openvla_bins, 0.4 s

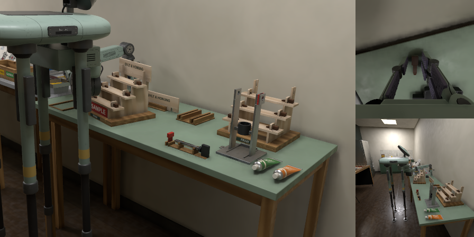R -264 -176 2355, 11 90 43, 60 28 -75, 32. Base. Camera 594, 6 -95 -31

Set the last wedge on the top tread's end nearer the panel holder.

128 128 128 128 128 128 1 128 128 128
